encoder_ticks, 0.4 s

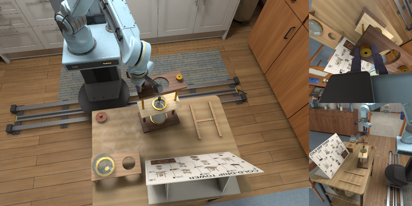R joints -47 35 -26 81 -6 80 123, 544 292 1069, 0 0 -100, -80 60 0, 23. Torso joints 530. Base. Camera 1002 275 1742, -49 8 -87, 15 99 0
1513,2451,1748,2971,1977,2954,3443,23,530,0,0,2048

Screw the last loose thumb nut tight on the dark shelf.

1422,2467,1601,3000,2057,2966,3875,15,530,0,0,2048
